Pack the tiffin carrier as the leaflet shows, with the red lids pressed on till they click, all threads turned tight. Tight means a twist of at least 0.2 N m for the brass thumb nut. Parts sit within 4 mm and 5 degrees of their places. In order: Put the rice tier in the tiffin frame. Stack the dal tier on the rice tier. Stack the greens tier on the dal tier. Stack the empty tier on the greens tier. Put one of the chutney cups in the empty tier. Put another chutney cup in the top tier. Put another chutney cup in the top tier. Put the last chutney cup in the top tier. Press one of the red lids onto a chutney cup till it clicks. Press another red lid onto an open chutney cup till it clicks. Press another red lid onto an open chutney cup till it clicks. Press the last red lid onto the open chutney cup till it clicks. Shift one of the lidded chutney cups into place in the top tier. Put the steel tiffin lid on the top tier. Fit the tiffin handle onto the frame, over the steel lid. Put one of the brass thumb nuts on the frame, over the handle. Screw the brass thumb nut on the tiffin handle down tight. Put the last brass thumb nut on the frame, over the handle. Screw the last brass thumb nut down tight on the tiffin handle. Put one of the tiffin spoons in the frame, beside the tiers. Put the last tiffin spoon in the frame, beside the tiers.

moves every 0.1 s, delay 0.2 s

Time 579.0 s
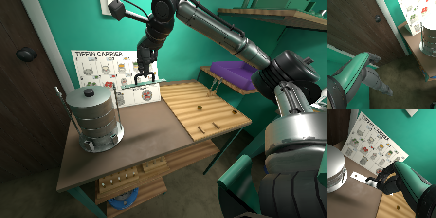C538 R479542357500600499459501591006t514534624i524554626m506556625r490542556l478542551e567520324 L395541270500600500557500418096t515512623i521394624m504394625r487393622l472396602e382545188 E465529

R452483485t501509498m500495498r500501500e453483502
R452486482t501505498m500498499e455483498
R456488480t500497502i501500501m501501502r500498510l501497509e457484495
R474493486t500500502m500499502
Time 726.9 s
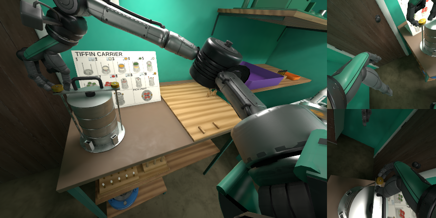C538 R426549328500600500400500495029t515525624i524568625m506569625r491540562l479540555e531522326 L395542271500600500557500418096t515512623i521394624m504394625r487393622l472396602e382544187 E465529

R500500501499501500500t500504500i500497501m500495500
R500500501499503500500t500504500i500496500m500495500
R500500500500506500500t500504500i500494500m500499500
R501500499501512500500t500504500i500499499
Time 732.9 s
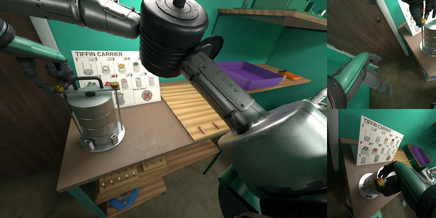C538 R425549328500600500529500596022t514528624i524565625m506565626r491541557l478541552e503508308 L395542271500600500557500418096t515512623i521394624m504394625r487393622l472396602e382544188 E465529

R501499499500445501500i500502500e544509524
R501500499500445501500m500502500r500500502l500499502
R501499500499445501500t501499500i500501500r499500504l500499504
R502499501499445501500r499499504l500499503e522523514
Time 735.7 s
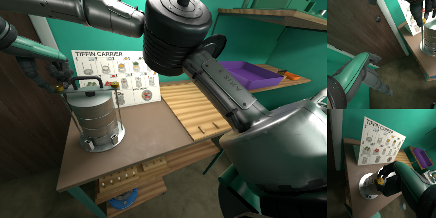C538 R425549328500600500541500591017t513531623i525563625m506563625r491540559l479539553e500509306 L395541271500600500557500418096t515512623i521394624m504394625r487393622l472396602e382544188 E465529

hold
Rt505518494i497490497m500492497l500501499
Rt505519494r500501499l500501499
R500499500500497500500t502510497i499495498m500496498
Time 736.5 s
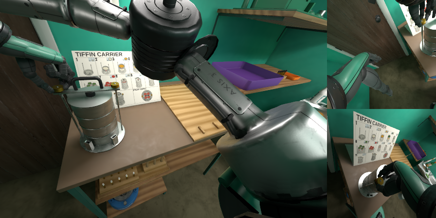C538 R425549328500600500546500589019t515530624i524565625m506564625r490541557l478542551e498509304 L395542271500600500557500418096t515512623i521394624m504394625r487393622l472396602e382544188 E465529

R502500499500445501500t500498500i500503500m500503500
R502499499500445501500t500497500i500503500m500503500
R501499500499445501500m500502500
R501499500499445501500r500500503l501500502e537519520
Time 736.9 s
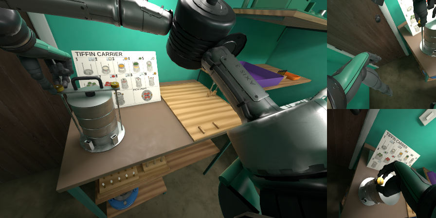C538 R425549328500600500479500598024t514528624i525567626m505566625r490540558l478541552e515506315 L395542271500600500557500418096t515512623i521394624m504394625r487393622l472396602e382544188 E465529

R501500500499445501500i499501500l500500503
R501499500499445501500t501499500m501500500r500499504l500499503
R501500502499445501500i499500500r500501504
R500500502499458502500r500500504l500500502e497520505
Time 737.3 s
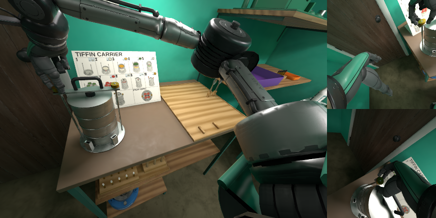C538 R425549328501600500414500552028t514526624i525569625m505568625r490540560l478540554e530515324 L395542271500600500557500418096t515512623i521394624m504394625r487393622l472396602e382545188 E465529

R499500500499479501500r500501503l501500502
Rr500500502
Rr500500502l500500502
R501500500l500500502
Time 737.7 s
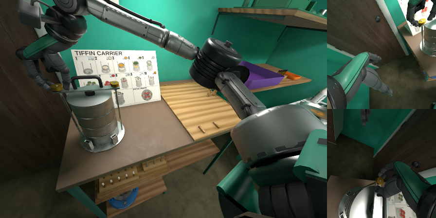C538 R426549328500600500400500496029t515525624i524569625m506569625r490540564l478540557e531522326 L395541270500600500557500418096t515512623i521394624m504394625r487393622l472396602e382544188 E465529

hold
hold
R500501500l501499501
hold
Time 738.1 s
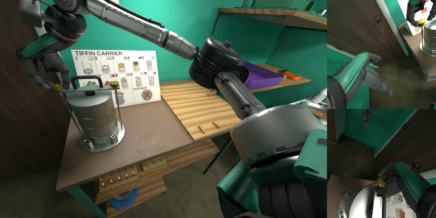C538 R426548328500600500400500495029t515525624i524569625m506569625r490540566l478540559e531522326 L395541270500600500557500418096t515512623i521394624m504394625r487393622l472396602e382544188 E465529

hold
hold
R500500500500501500500t500504501i500495500m500495500
R500500500500503500500
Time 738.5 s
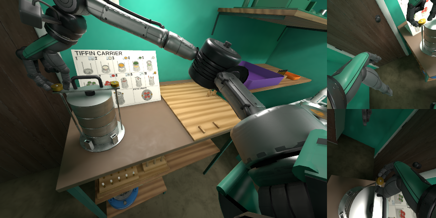C538 R426549328500600500400500495029t515525624i524569625m506569625r490540566l479539560e531522326 L395541270500600500557500418096t515512623i521394624m504394625r487393622l472396602e382544188 E465529

R501500500500506500500t500504500i500495500m500495500
R501500500500512500500t500505500i500494500m500500499
R501500500501529499500t500505500i500499500
R501500499501546499500t500500499i499498499m500498499e500475493
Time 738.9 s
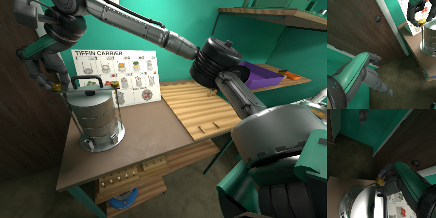C538 R426549328500600499400500502022t515529625i524565626m507566626r490540566l479539560e532522326 L395541270500600500557500418096t515512623i521394624m504394625r487393622l472396602e382544188 E465529

R500500499500553500500t501509497i498493498m499491498r500500499l500500499
R499500500500555500500t502519493i498487496m499486496r500500497l500500497e478473485
R500501500500556499500t503527490i497484495m499484494
R500501500500556499500r500500497l501500497
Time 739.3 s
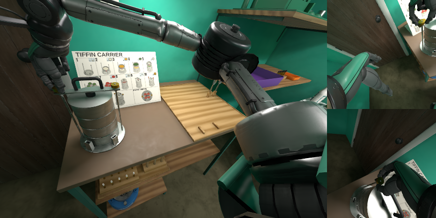C538 R425550328500600499429500570018t515531624i524563626m506565626r490540565l479539559e528512322 L395542271500600500557500418096t515512623i521394624m504394625r487393622l472396602e382545188 E465529

R500500500501555499500r500500497l501501497e455488474
R500500500501555499500r500500497
R500500501500555499500t503527489r500500497l500500498
R500500500500551499500t502524491i498487496m500488495r500500497l500500498e455508468
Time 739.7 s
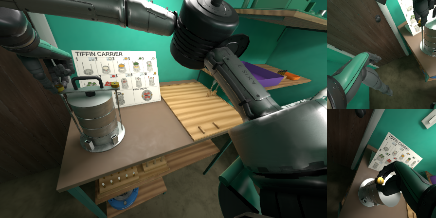C538 R425549328500600500503500600017t515531624i524562626m506564625r490540561l479540555e510506312 L395541270500600500557500418096t515512623i521394624m504394625r487393622l472396602e382544188 E465529

R500500499500532499500t503527489i498486495m500487494l500500498
Rm500486494r500501497l500501498
R501500500500501500500t503523492i497487496m500487495
Rt503520493i497489496m500488495l500501499
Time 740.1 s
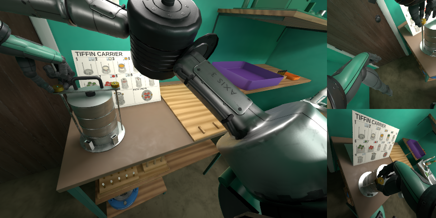C538 R425549328500600500550500586016t514532624i525562626m506565626r491540558l479540553e497509303 L395542271500600500557500418096t515512623i521394624m504394625r487393622l472396602e382544188 E465529

R501500500t502516495i498491497m500491497
R501500500500494500500t501506498i500497499m500497499
R501500500500486500500t500500499i501500500m500501500r500500501l500499501
R501501500500470501500t500499500i500501500m500501500
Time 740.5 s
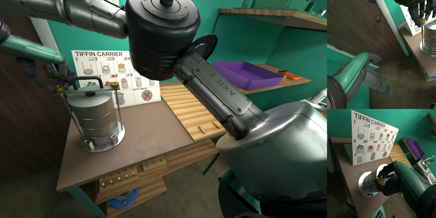C538 R425549328500600500547500588018t515531624i525562626m506565626r491541557l479541552e498508303 L395542271500600500557500418096t515512623i521394624m504394625r487393622l472396602e382544188 E465529

R501501500499454501500t499499500i500502500m500502500e541492528
R502500500499446501500t499498500i500503500m500503500
R502499500500445501500t499496500i500506500m500506500r500500501l500500501
R502500500500445501500i499505499r500500503l500500502e545510525
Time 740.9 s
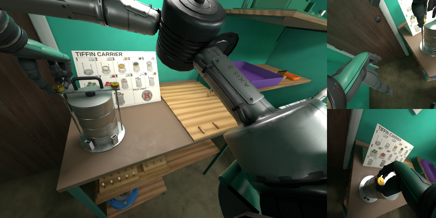C538 R425550328500600500500500600022t515528624i525565626m506566625r491541558l478540553e508507311 L395542271500600500557500418096t515512623i521394624m504394625r487393622l472396602e382545188 E465529

R501499500499445501500m500501500l500501504
R501499500499445501500t501499500i499500500m500498500l500500503
R501499500499445501500m500498500r499500502l500500503e522523514
R500499501499445501500
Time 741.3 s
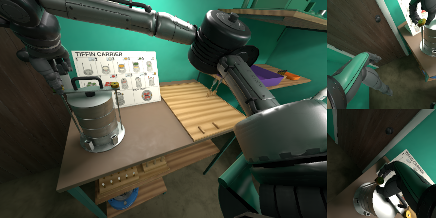C538 R425550328501600500427501568030t514525624i524570625m506571625r491541561l478540555e526510321 L395542271500600500557500418096t515512623i521394624m504394625r487393622l472396602e382544188 E465529

R500498502499449502500r500500502l500500502
R500499502499468502500r500500502
R500500501500488501500r500500502
R500500499r500500502l501500501
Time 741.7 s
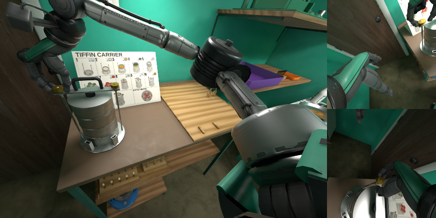C538 R426550328500600500400500497029t515525624i524569626m506569625r490540563l478540558e531523326 L395542271500600500557500418096t515512623i521394624m504394625r487393622l472396602e382545187 E465529

R500499499r500500502
Rr500500502
Rl500499501
hold
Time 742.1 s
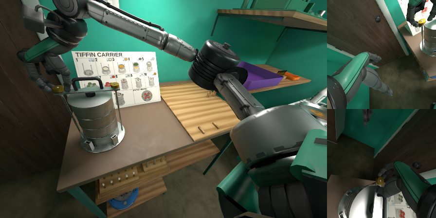C538 R426550328500600500400500495029t515525624i524569626m506569625r490540566l479540559e531523327 L395542271500600500557500418096t515512623i521394624m504394625r487393622l472396602e382545188 E465529

R500499499
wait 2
R500499500
hold
Rt500504501i500494500m500495500
R500500500500502500500
R500499500500505500500t500504500i500494500m500495500
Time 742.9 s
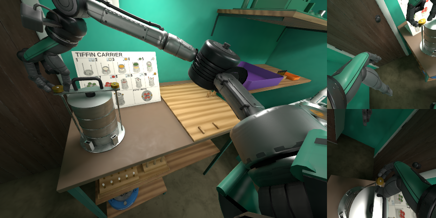C538 R425550328500600500400500495029t515525624i524569626m506569625r490540566l478539560e531523326 L395542271500600500557500418096t515512623i521394624m504394625r487393622l472396602e382545188 E465529

R500499500500508500500t500506500i500498500m500499500
R501500500500520500500t500506499i499496499m500497499e505487498
R501500500500538499500t502517495i498491497m500492497r500500497l501500498
R500500499500550499500t503526490i497486495m499487494
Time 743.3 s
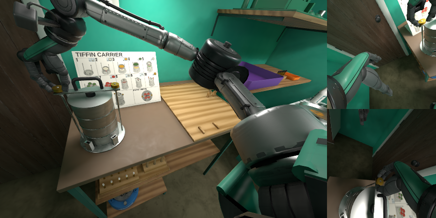C538 R425550328500600500400500506021t515528625i524564626m506565626r490540566l478539560e532520326 L395542271500600500557500418096t515512623i521394624m504394625r487393622l472396602e382544187 E465529

R499501499500554499500m499486494r500500497l501501497
R499500500500555500500t504525490i498485495m499485494r500500497l501500497e473475483
R499500500501556500500r500500497
R500500500501556499500m500486494r500500497l500500498
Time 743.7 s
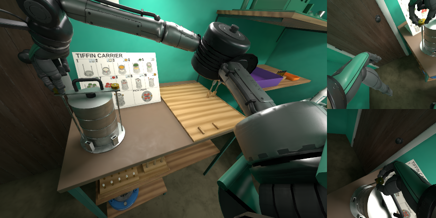C538 R425550328500600499429501570017t515532624i524563625m505565625r490540563l479539557e526510321 L395542271500600500557500418096t515512623i521394624m504394625r487393622l472396602e382545188 E465529

R499500500500555499500r500500497l500500498e454491472
R499500500500555499500t502523491i497488496m500488495l500500498
R499499500500555499500t502520493i497490497m500490496r500501497l500501498
R499499500500542500500t503523492i497489496m500489495l500501498e461517477
